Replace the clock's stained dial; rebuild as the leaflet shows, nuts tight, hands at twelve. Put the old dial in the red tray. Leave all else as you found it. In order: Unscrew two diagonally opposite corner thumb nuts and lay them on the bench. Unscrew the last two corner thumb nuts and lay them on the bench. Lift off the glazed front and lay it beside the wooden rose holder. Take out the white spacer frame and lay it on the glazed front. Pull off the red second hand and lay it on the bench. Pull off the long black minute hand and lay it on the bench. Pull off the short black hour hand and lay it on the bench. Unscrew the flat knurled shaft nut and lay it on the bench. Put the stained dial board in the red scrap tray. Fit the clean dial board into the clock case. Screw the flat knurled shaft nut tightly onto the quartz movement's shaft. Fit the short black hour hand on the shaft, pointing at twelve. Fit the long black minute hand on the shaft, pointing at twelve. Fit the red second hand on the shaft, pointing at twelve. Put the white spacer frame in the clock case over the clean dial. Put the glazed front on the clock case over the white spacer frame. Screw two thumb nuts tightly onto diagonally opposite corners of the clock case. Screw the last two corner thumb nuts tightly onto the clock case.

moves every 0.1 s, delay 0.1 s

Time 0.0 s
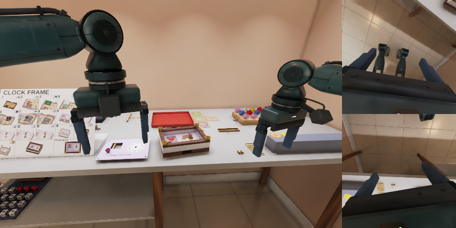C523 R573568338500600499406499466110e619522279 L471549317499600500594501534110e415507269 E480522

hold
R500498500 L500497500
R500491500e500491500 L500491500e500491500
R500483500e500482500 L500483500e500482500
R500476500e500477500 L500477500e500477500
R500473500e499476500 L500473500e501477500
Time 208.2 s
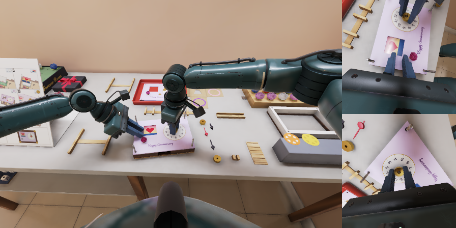C544 R502608335500600500451500413022e572537310 L475606332564576508512500401017e382557278 E500544

R500500501501554500500e499498500
R500500501500554501500
R500500501500554501500e499496500
R500500501500555500500
R500500501501554500500
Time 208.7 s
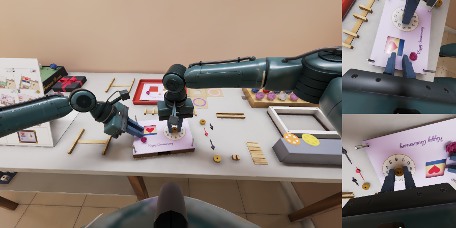C544 R502608335500600500400500494022e571536310 L475606332564576508512500401017e382557278 E500544

R500500501501554500500e499497500
R500500501500554500500
R500500501500554500500e498496500
R500500501500554500500
R500500501500555500500
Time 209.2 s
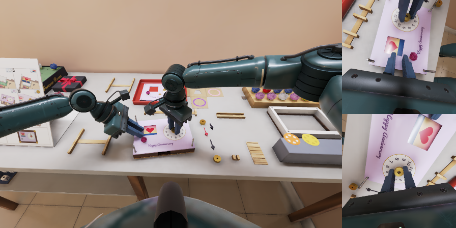C544 R502608335500600500449501586022e570534310 L475606332564576508512500401017e382557278 E500544

R501500501500552500500e498495500
R501500500501540500500
R500500500501526500510
R500500500500512500508
hold
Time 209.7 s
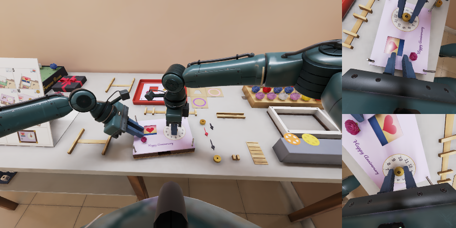C544 R502608335500600500509500600029e570533310 L475606332564576508512500401017e382557278 E500544

hold
R500501500500500500500
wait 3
R500500501500477500500
R500500501500454499500
R500500500500445499500e501503500
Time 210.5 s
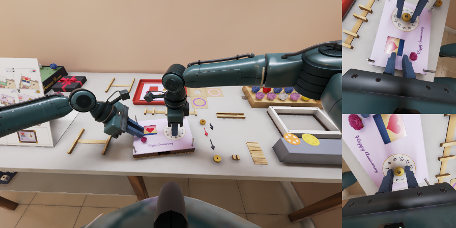C544 R502608335500600500487500599030e570533310 L475606332564576508512500401017e382557278 E500544

R500500500500445500500
R500500501499444500500e501502500
R500501500499444499500
R500501500500444499500e500501500
R500500500500444500500
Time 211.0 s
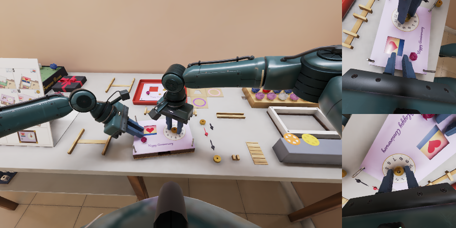C544 R502608335500600500405500530030e571535310 L475606332564576508512500401017e382557278 E500544

R500500501500445500500
R500500501500445499500e500500500
R500500500500444499500
R500500500500444500500
R500501500499444500500e501503500
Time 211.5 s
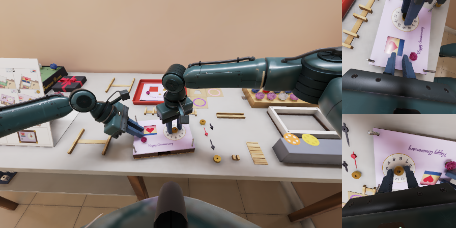C544 R502608335500600501418500442030e571536310 L475606332564576508512500401017e383557278 E500544

R500501500499444499500
R499500500500444499500
R500500500500444500500e500500500
R500500501500444500500
R500500501500445500500
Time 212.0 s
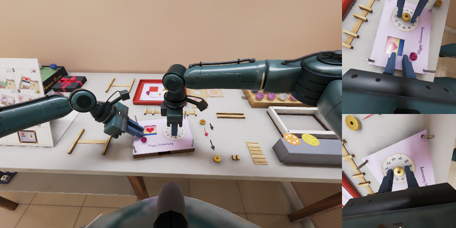C544 R502608335500600500508500400030e572537310 L475606332564576508512500401017e382557278 E500544

R500500500500445500500e501502500
R500500500500444499500
R500501501500444499500
R500501501500444500500e500501500
R500500500500444500500
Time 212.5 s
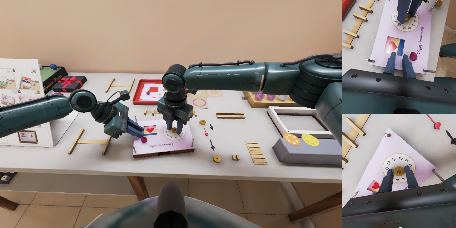C544 R502609335500600500589500455030e572539310 L475606332564576508512500401017e383557278 E500544

R500500500500444500500
R500501500500444499500e499499500
R500501500500447499500
R500500500500459500500
R500500501499474500470
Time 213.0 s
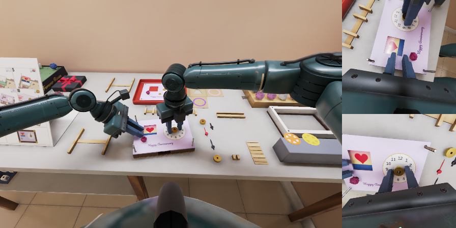C544 R502608335500600500586500550030e572538310 L475606332564576508512500401017e382557278 E500544

R500500501499488500500
R499500500500496500500
hold
hold
hold
R500500501500523500500
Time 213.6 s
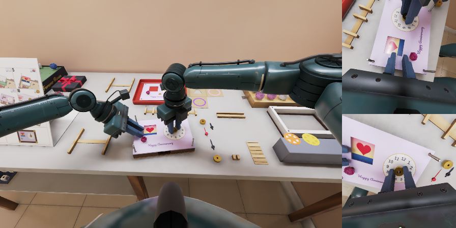C544 R502608335500600500577500564022e572539310 L475606332564576508512500401017e382557278 E500544

R500500501500546500500e499496500
R500501500500556500500
R500500500500556500500
R500500500501556501500
R500501501501556501500e500496500
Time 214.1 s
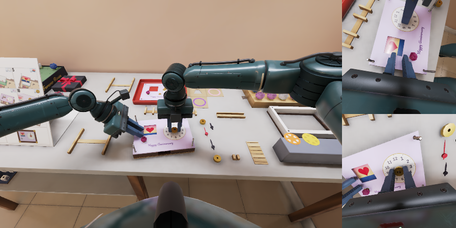C544 R502608335500600499599500485022e572539310 L475606332564576508512500401017e382557278 E500544

R500501501500556500500
R500500501500556500500
R500500501500556501500
R500500501500556501500e500497500
R500500501501556500500
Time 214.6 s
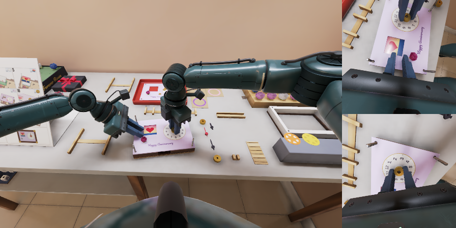C544 R502608335499600499547500412022e572538310 L475606332564576508512500401017e382557278 E500544

R500500501501555500500
R500500501500555500500
R500501501500556500500e499497500
R500500501501556500500
R500500501501556500500
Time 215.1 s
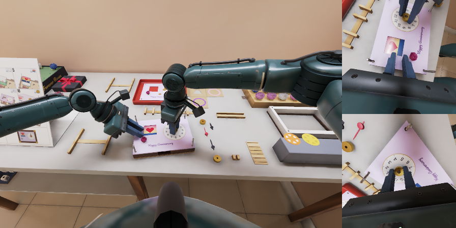C544 R502608335500600500449500414022e571537310 L475606332564576508512500401017e382557278 E500544

R500500501501556501500e500498500
R500500501501556501500
R500500501500556500500e498495500
R500500501500556500500
R500500501501556500500
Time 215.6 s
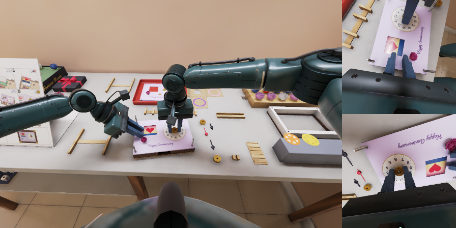C544 R502608335500600500400500500022e571536310 L475606332564576508512500401017e382557278 E500544

R500500501501556500500e498495500
R500500501500556500500
R500500501500556500500
R500500501501556500500
R500500500501553500500e501495499
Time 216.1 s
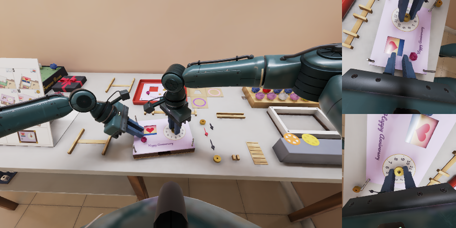C544 R502608335501600499448501586022e570534310 L475606332564576508512500401017e382557278 E500544

R500500500501540500500
R500500500500525500510
R500500500500513500508
hold
hold
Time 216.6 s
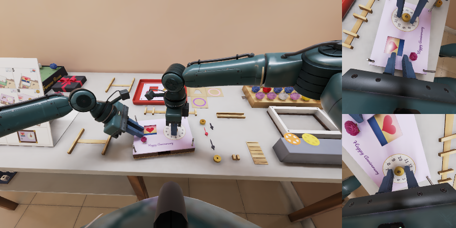C544 R502608335500600499509501600030e570533310 L475606332564576508512500401017e382557278 E500544

hold
hold
R500501501500477500500
R500501501500454500500e501501500
R500500501500445500500
R500500500500444499500
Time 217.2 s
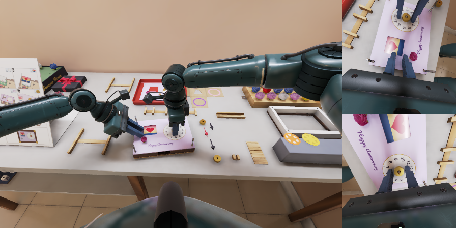C544 R502608335500600500467500595030e570534310 L475606332564576508512500401017e382557278 E500544

R501501500500444499500e501503500
R500501500499444499500
R500500501499444500500
R499500500500444500500e501501500
R500500500500445500500
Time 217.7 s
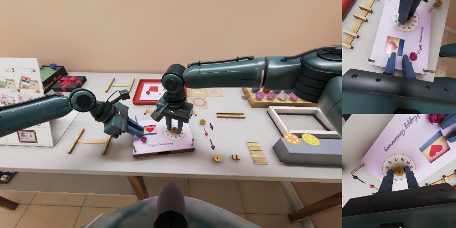C544 R502608335500600500405500530030e571536310 L475606332564576508512500401017e382557278 E500544

R500500500500444499500
R500501501500444499500e500502500
R500501500500444500500
R500500500500444500500
R500500500500444499500e500501500
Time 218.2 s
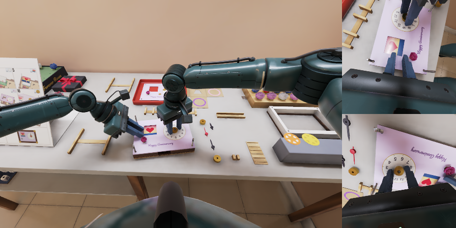C544 R502608335499600501432500427030e572537310 L475606332564576508512500401017e382557278 E500544

R499501500500444499500
R499501501500444499500
R500501501499445499500e499500500
R500500501499445500500
R500500500500444500500
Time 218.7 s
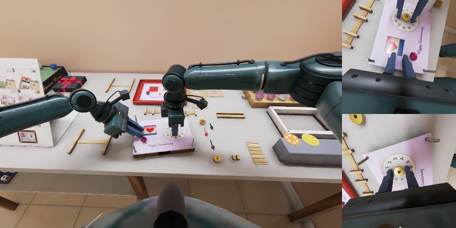C544 R502609335500600500518500402030e571538310 L475606332564576508512500401017e382557278 E500544

R501500500500444500500e501502500
R500500500500444500500
R500500501500444500500e500501500
R500501500500444499500
R500500500500444499500e499498500
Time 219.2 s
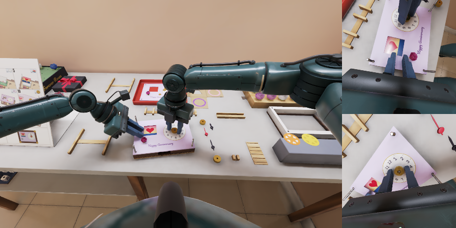C544 R502608335499600499594500465030e572539310 L475606332564576508512500401017e382557278 E500544

R500500500500444500500
R500500501500447500500
R500501500500460500500
R500501500500474500470
R500500500500488500500
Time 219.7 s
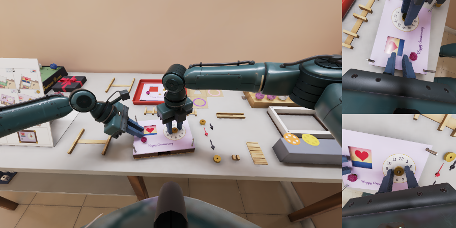C544 R502609335500600500581500559029e572540310 L475606332564576508512500401017e382557278 E500544

R500500501500496500500
hold
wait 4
R500500501
hold
hold
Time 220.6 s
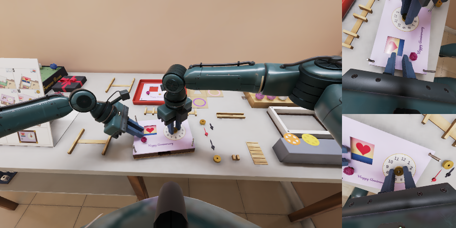C544 R502609335500600499577501564022e572540310 L475606332564576508512500401017e382557278 E500544

R500500501500523500500e499496500
R500500501500546500500
R500500501500555500500
R500500501500556500500e500499500
R500500501501556500500
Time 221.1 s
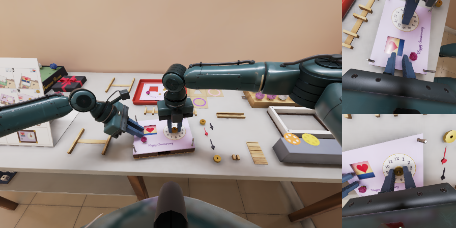C544 R502608335500600499600500506022e572539310 L475606332564576508512500401017e382557278 E500544

R500500501501556500500e499495500
R500500501500556500500
R500500501500556500500
R500500501501556500500e500498500
R500500501501556500500
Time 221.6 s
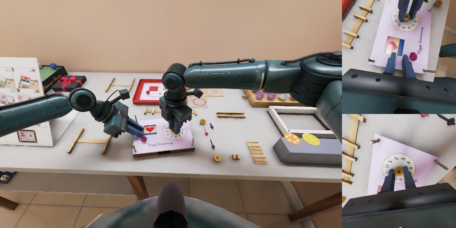C544 R502608335500600499556500417022e571538310 L475606332564576508512500401017e382557278 E500544

R500500501501555500500e499496500
R500500501501556501500
R500500501501556501500
R500500501500556500500e499498500
R500500501500556500500
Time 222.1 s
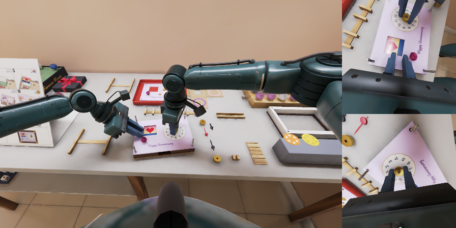C544 R502609335500600500449500414022e571537310 L475606332564576508512500401017e382557278 E500544

R500500501501556500500e499496500
R500500501501556500500
R500500501501555500500e499497500
R500500501500556500500
R500500501500556501500e499496500
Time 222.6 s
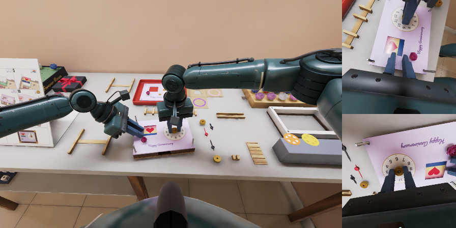C544 R502609336500600500401500489022e571537310 L475606332564576508512500401017e382557278 E500544

R500500501501556501500
R500500501501556500500
R500500501500556500500e498495500
R500500501500556500500
R500500501501556500500
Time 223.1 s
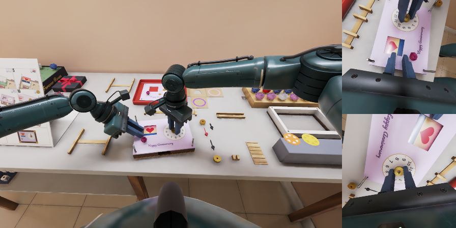C544 R502609336501600499439501580022e570535310 L475606332564576508512500401017e382557278 E500544

R500500501501553500500
R500500501501541500500e501496499
R500500501501526500510
R499500501501512500508 L499505499
R499500501500504500500
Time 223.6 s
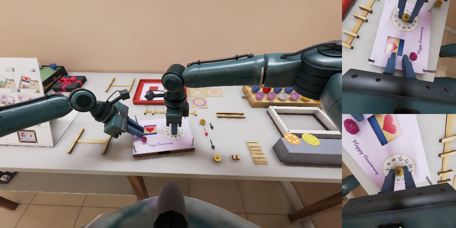C544 R502608336501600500509500600030e570533310 L475606332564576508512500401017e382557278 E500544

hold
hold
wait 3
R500501499
hold
hold
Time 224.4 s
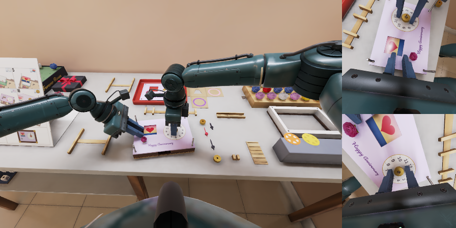C544 R502608335501600499509501600030e570533310 L475606332564576508512500401017e382557278 E500544

hold
R500500501500477500500
R500500501500454500500e502503500
R500500500500444500500
R500501500500444500500e501501500
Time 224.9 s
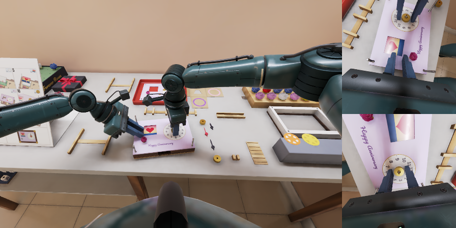C544 R502609335500600500467500594030e570534310 L475606332564576508512500401017e382557278 E500544

R500501500500444500500
R500500501500444499500
R500500501500444499500e500502500
R500500501500444499500
R500500500499444499500
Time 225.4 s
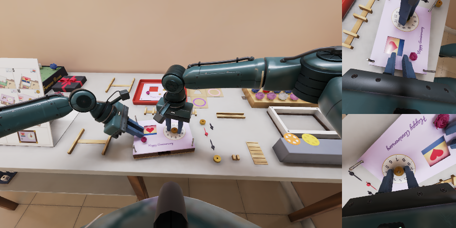C544 R502609335500600501402500520030e571535310 L475606332564576508512500401017e382557278 E500544

R500501500499443500500e501502500
R500501501500444500500
R500500501500444500500
R500500500500444499500e500500500
R500500500500444499500
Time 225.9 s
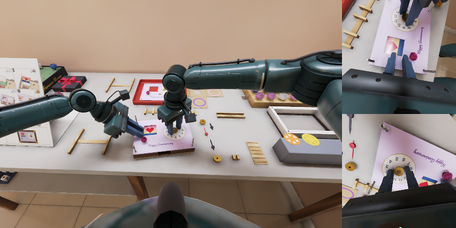C544 R502609336500600500434500425030e571537310 L475606332564576508512500401017e382557278 E500544

R499500500500443500500
R500501500499443500500
R500501501500444499500e499499500
R500501500500444499500
R499500500500444500500
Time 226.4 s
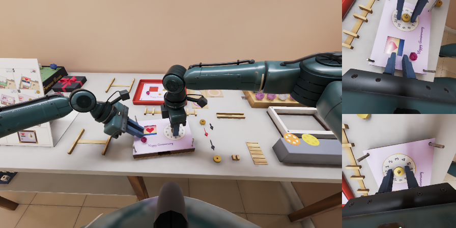C544 R502609335500600500541500409030e571538310 L475606332564576508512500401017e382557278 E500544

R500500500500444500500
R500500501500443500500e500500500
R500500500500446499500
R500500500500459499500
R500501500500474500470
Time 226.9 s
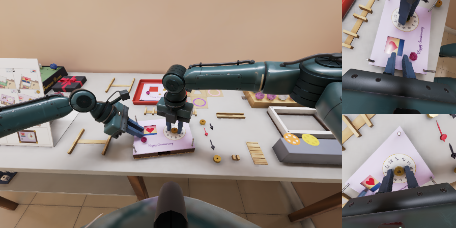C544 R502609335500600500597500475030e572539310 L475606332564576508512500401017e382557278 E500544

R500501501500488500500
hold
hold
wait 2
R500500500500521500500e500498500
R500500500500542500500
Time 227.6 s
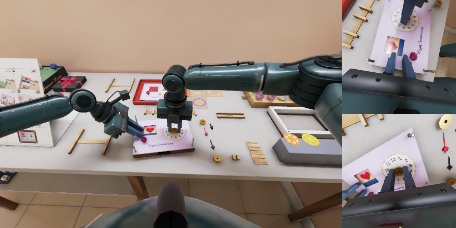C544 R502609335500600500600500491022e572539310 L475606332564576508512500401017e382557278 E500544

R500500500500551501500e500498500
R500500501500551501500
R500500501500551500500e499498500
R500500501500552500500
R500500501500552500500e499497500
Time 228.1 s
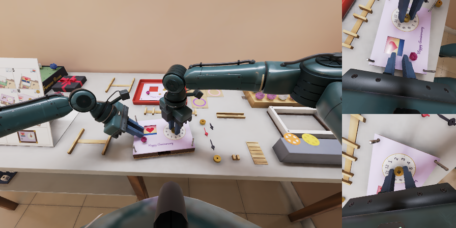C544 R502609335500600500557500418022e572538310 L475606332564576508512500401017e382557278 E500544

R500500501500552501500
R499500501501552500500
R499500501501551500500e499497500
R500500501501551501500
R500500501501552501500
